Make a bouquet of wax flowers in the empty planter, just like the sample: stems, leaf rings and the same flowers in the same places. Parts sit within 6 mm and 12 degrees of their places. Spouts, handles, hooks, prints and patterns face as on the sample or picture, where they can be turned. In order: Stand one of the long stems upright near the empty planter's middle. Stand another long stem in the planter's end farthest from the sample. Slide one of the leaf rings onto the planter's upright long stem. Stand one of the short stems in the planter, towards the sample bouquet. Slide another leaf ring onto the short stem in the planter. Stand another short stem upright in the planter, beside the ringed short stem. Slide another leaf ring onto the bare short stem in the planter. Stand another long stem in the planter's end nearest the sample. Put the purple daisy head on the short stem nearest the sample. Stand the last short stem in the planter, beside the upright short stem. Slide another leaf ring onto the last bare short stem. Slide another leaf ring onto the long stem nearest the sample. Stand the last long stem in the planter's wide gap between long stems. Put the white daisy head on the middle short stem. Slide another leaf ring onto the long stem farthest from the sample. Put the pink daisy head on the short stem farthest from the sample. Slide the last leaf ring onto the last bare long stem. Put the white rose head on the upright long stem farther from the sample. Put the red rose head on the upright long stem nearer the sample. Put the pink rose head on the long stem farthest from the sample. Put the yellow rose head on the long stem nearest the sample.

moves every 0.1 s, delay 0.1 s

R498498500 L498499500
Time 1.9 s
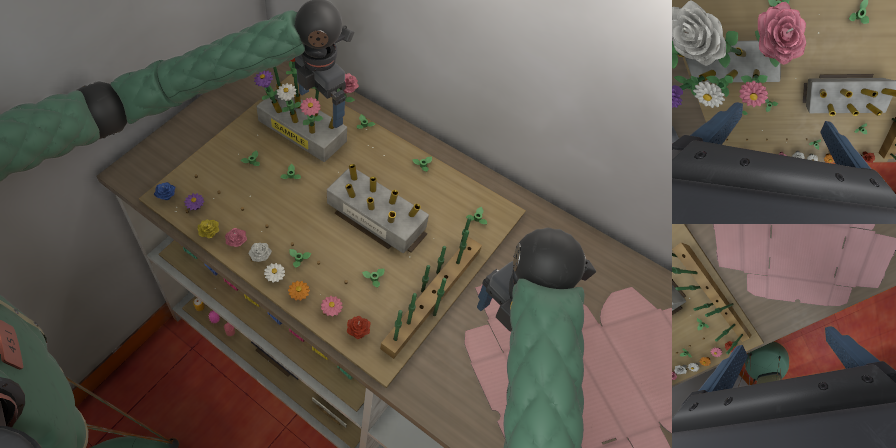C556 R571735353500600500560500420110e537693232 L494750491500600500560500420110e377743483

B500499501
B501495503
B502489506
B502484510
B503479513
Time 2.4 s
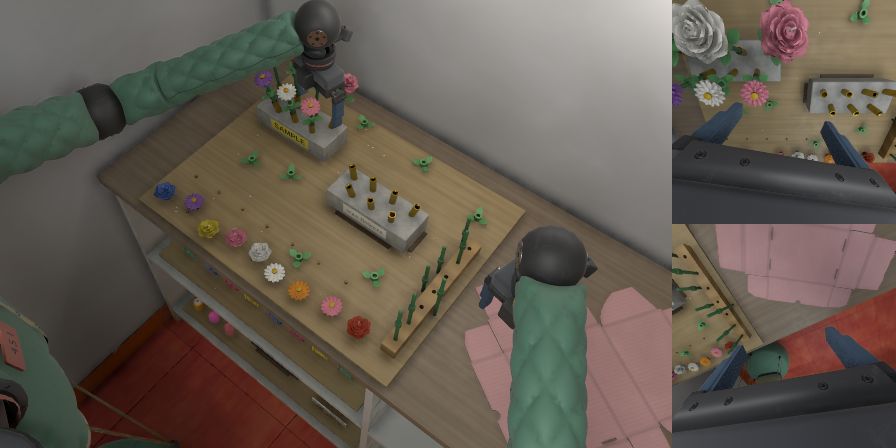C556 R573734355500600500562500421110e541693232 L494751491500600500562500421110e377743480

B504474516
B505469519
B506464522
B507461523
B508456527
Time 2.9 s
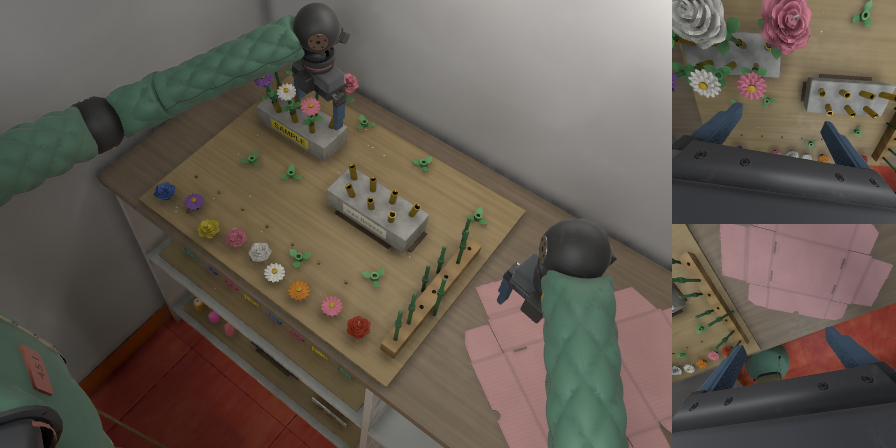C556 R581735358500600500567500426110e555693233 L494751489500600500567500425110e378743472

B509452529
B509450530
B509447532
B510445534
B510443535
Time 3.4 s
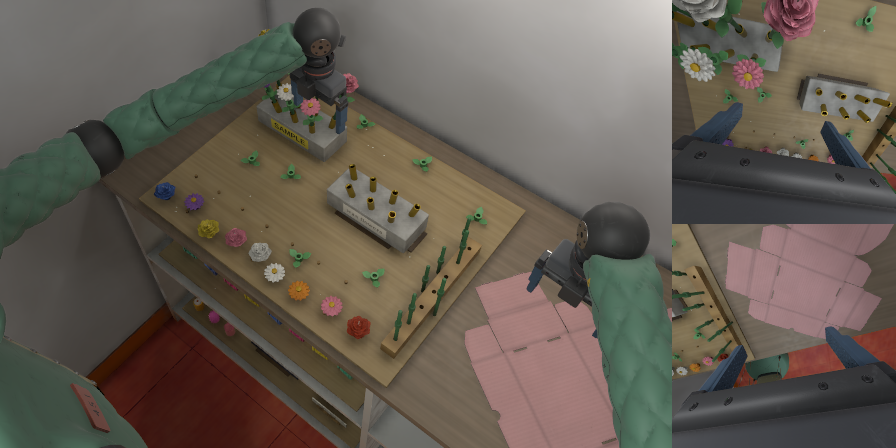C556 R596735365500600500575500434110e583693238 L494751485500600500575500434110e380743456

B510441536
B511441536
B511440536
B511440537
B511442536
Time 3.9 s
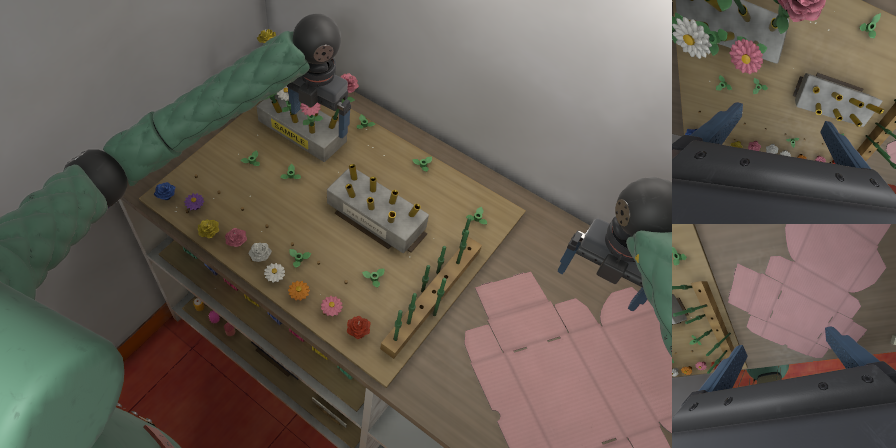C556 R613735376500600500584500446110e622693250 L494751480500600500584500445110e387743433

B511441535
B510443534
B510445534
B509449532
B509451530
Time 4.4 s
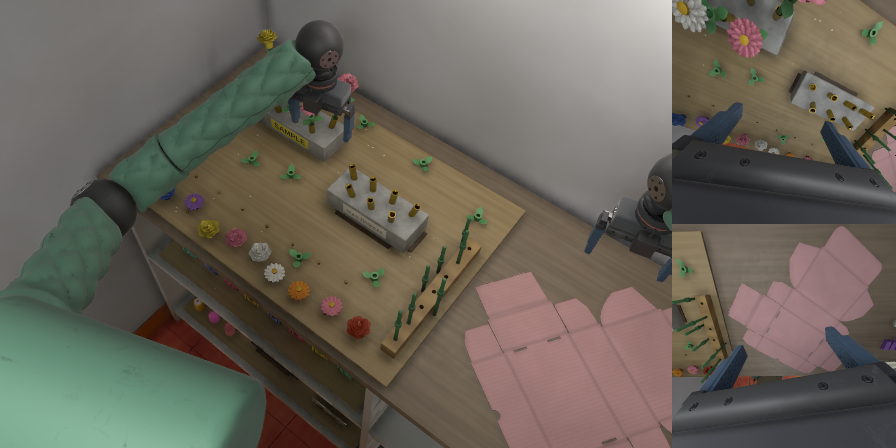C556 R626735388500600500590500457110e651693265 L495750476500600500590500457110e394743415

B508454528
B507458525
B507462523
B506466521
B505471518
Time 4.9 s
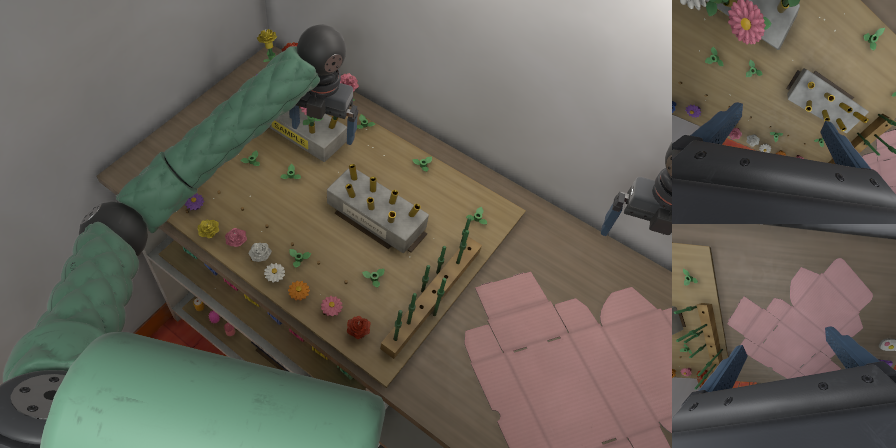C556 R635735398500600500594500465110e671693277 L496750473500600500594500465110e401743403

B504475515
B503481512
B502486509
B501491505
hold
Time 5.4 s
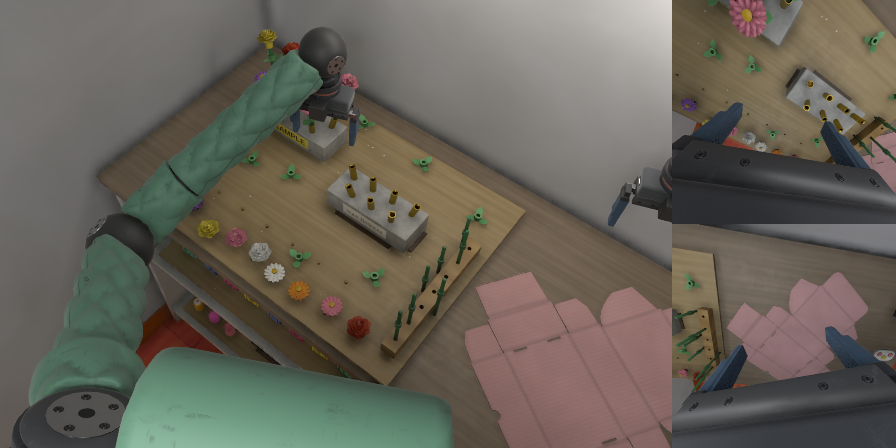C556 R638735402500600500595500469110e680693283 L497751472500600500595500469110e405743398

hold
hold
hold
hold
L500498499
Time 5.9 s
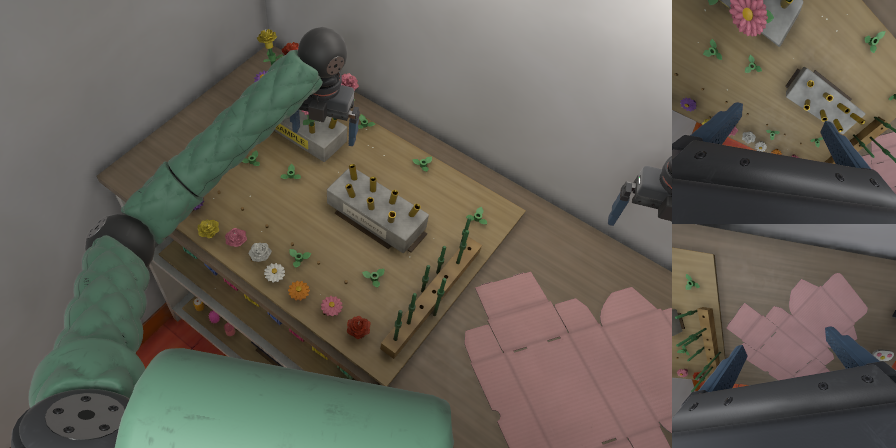C556 R638735402500600500595500469110e680693283 L497751472500600500595500469110e405743398

hold
hold
hold
L504499495e503493505
L512499490500501500500e500486508
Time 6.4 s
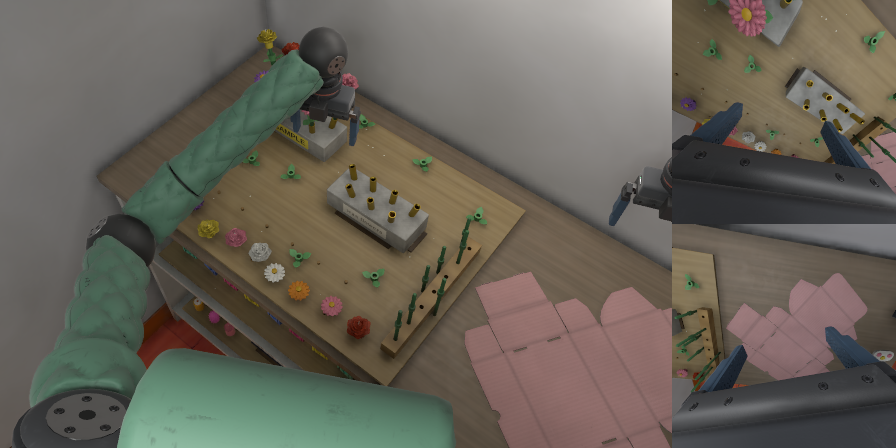C556 R638735402500600500595500469110e680693283 L498751471500600500595500469110e405742398

L523499483500503500500e500478513
L532500476500504500460e503473516
L539501471500505499460e506470517
R499498499 L542501469500507499460e511467518
L542501470500507499460e516466519
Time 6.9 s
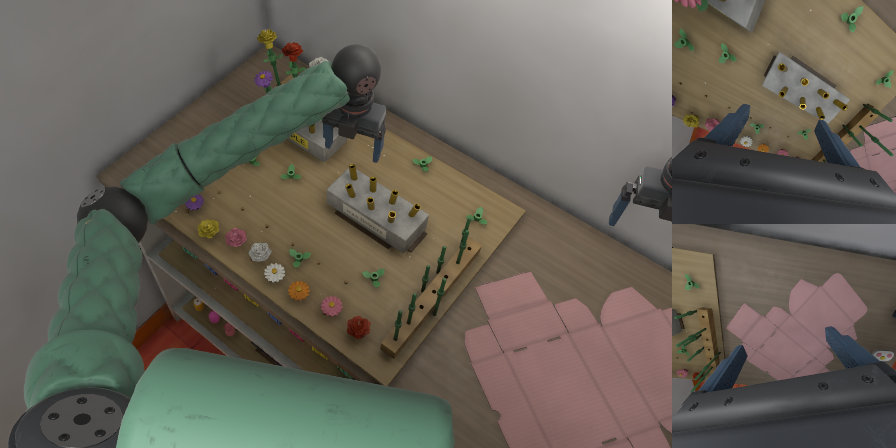C556 R638735402500600500595500469110e680693283 L516752458499600500592501461071e404728406

L542501469499507499460e521468518
L542502468499508499460e530481514
L542502469500508499467e535497508
L542503469500507499500
L543503468500507499500
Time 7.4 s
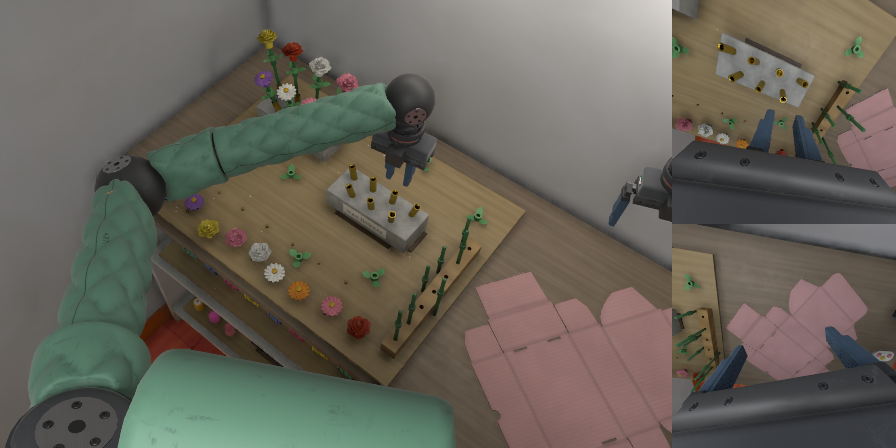C556 R638735402500600500595500469110e680693283 L538754442500600500586500449027e417720412

L543504469500507500500
L542505470500507500500
L542506469500507499500
L538508471500506499500e540505498
L529509477500504500500
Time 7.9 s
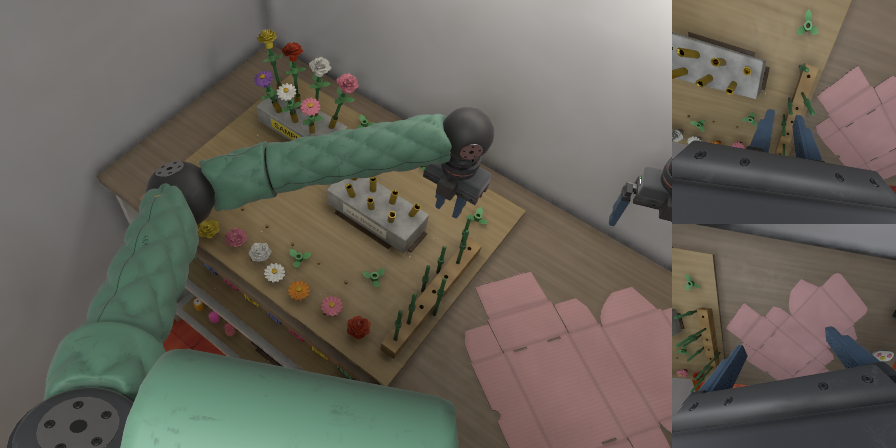C556 R638735402500600500595500469110e680693283 L561758426500600500579500439027e437724412

L519508485500502500500
L509506492
L502501497500501499500
L499499499
hold
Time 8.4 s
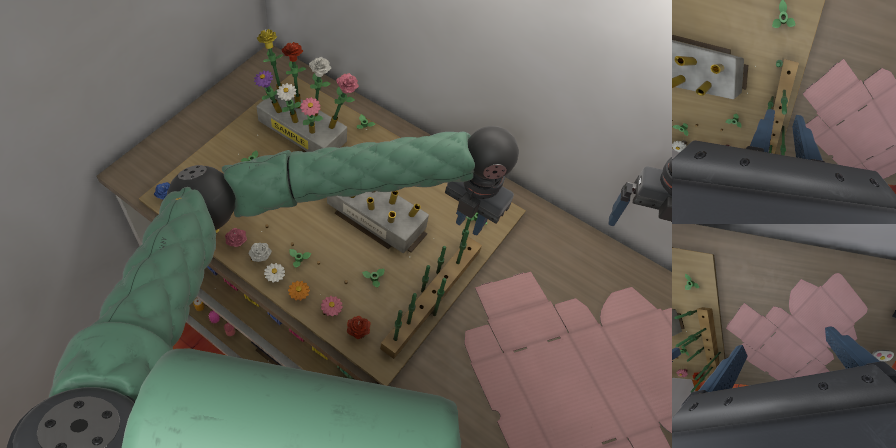C556 R638735402500600500595500469110e680693283 L567761422500600500577500437027e442725411

hold
hold
hold
L498497499
hold
hold
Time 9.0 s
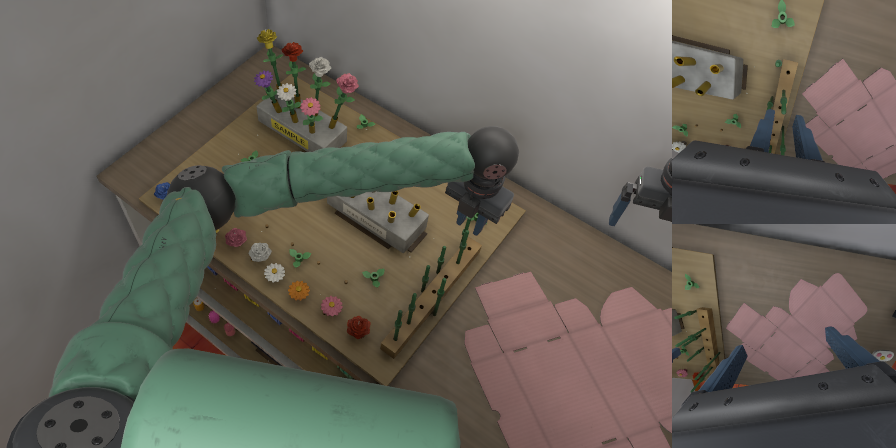C556 R638735402500600500595500469110e680693283 L567760422500600500577500437027e442725411

hold
L499503499
L499507499
L499512500
L498515500
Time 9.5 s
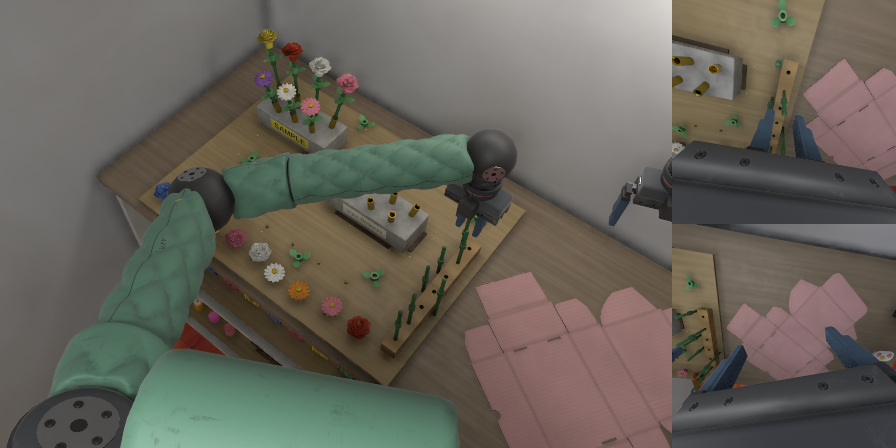C556 R638735402500600500595500469110e680693283 L567764422500600500577500437027e442727410

L498513499
L498508499
hold
hold
L499498499500500500473
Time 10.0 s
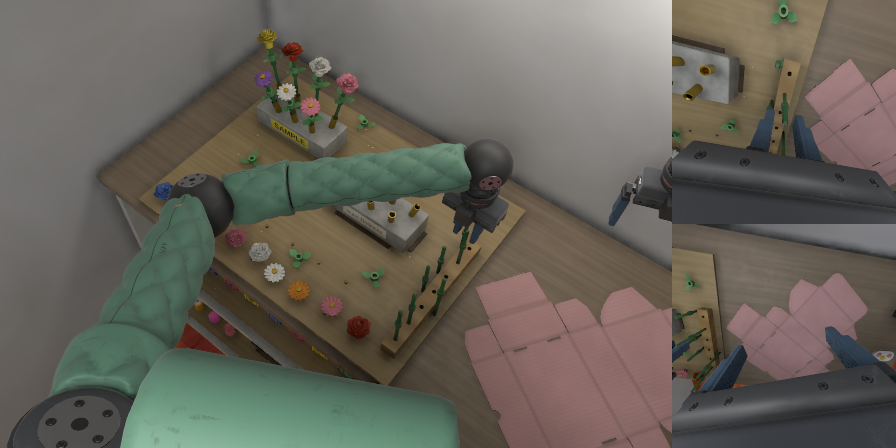C556 R638735402500600500595500469110e680693283 L567768422500600500577500437027e441729409

hold
hold
hold
hold
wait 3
R491500499 L499492500
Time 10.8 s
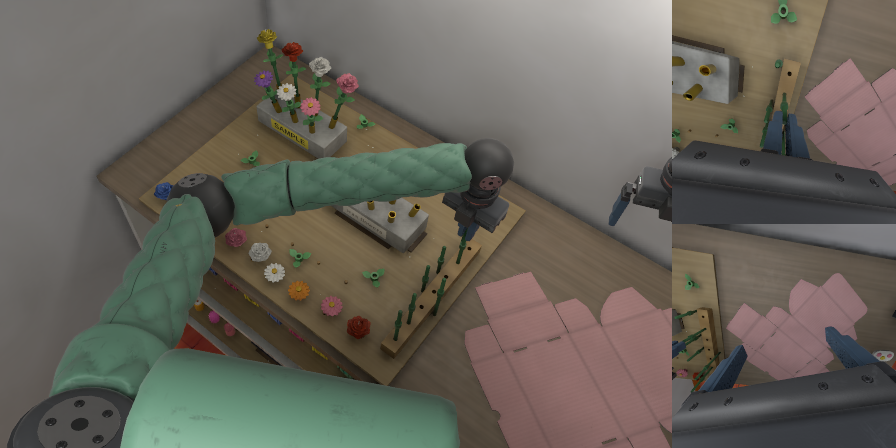C556 R638735402500600500595500469110e680693283 L567768422500600500577500437007e441729409

R482502498500501500500 L499483500
R469505496500503500500 L499470500
R458507495500505500460 L497461503
R449510495500505500460 L492462515500502500500e503478509
R446511495500506500460 L486469528500504500500e495466513
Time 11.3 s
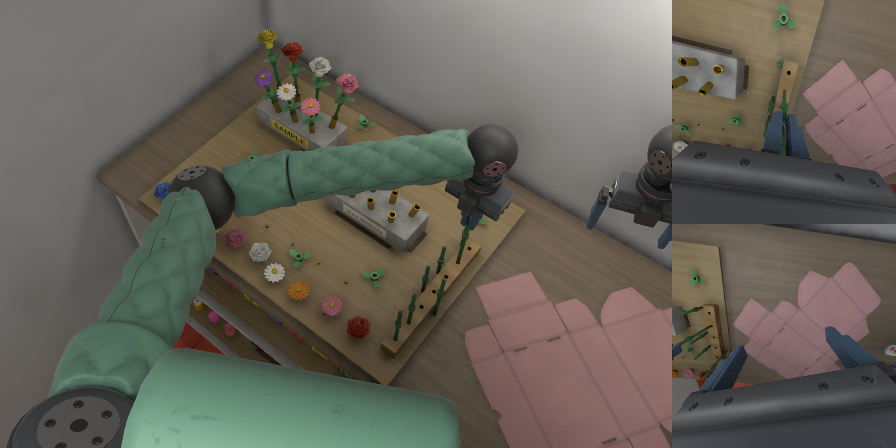C556 R624738401500600500593500464110e678697289 L566755423500600500577500436007e441721412

R446511495500507500460 L481480538499505500500e489465512
R446511495500507500460 L478486545500505500500e490474508
R446512494500507500460 L477492548500506500500e491485504
R448512494500507500476 L478495547500507500500e495489503
R447512494500508500500 L478497547500507500500
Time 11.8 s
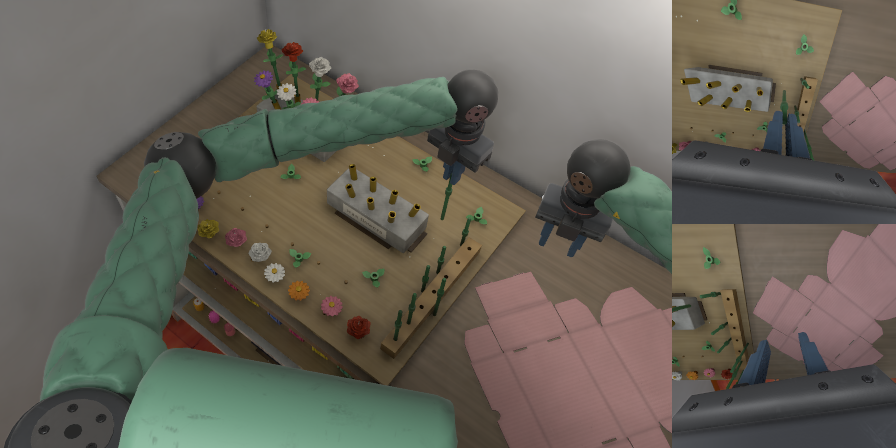C556 R598744399500600500589500454031e673702298 L558748444500600499571500430007e435709416

R447512494500508500500 L478499547501507500500
R448513495500507500500 L478500547501507500500
R447515494500506500500 L477502548501508500500
R449516495500506500500 L477503547501508499500
R451516495500505501500 L477503547501508500500
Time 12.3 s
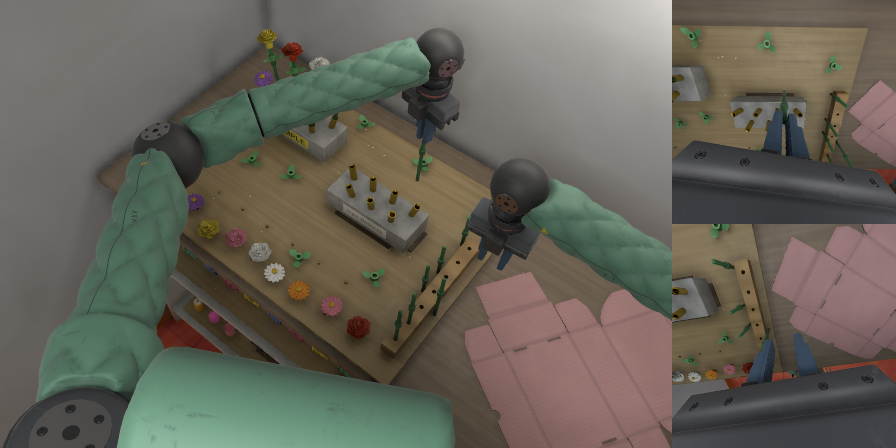C556 R567753396501600500581499441028e660713317 L545748473500600499559500420007e431704418

R462516496500504500500 L478503547500508500500e514491502
R474514496500503500500 L478504547500508500500
R487508498 L478506547501507500500
R496502499 L478507546501507500500
L479507546501507500500
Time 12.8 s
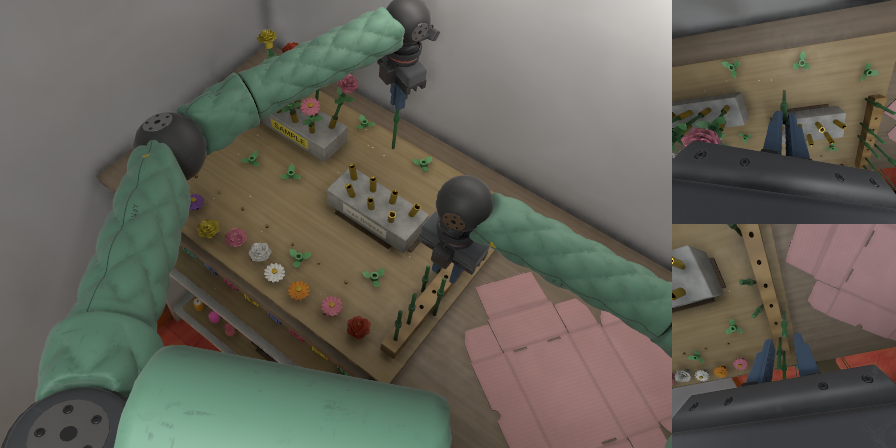C556 R553761395500600500577499437028e654719323 L533752499500600499547499412007e435700419

L479509546501506500500
L479512544501505500500
L480514541501505500500
L484514531501504500500
L490512518501503500500
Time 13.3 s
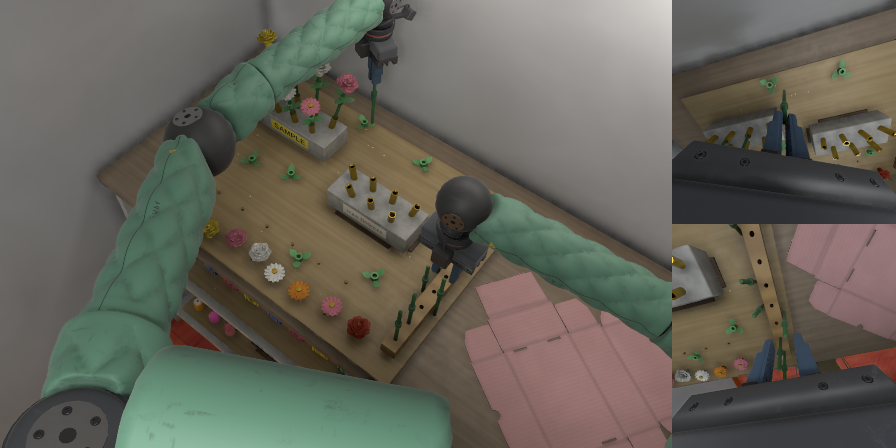C556 R553761395500600500578500437028e654719323 L524758522500600498538498408007e448697418

L494507506
L497501499
L498498496501500500500
R498499499 L499498496
hold
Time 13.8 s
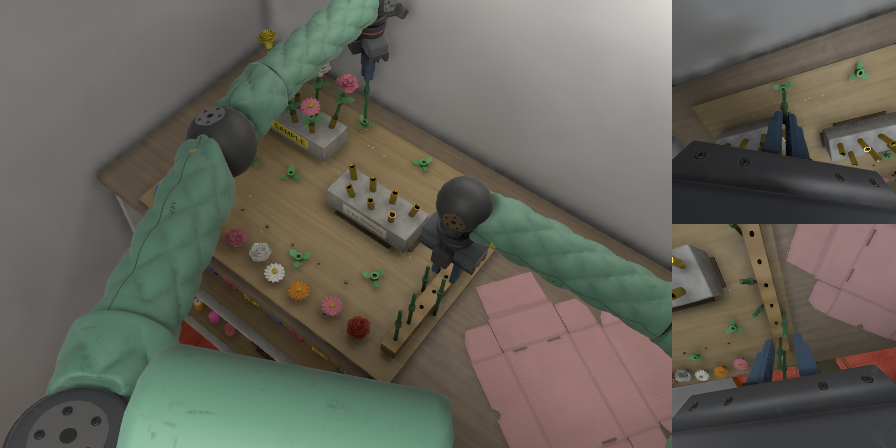C556 R553760395500600500578500437028e654719323 L521762527500600500536500407007e454697418

hold
hold
hold
hold
hold
R499498499
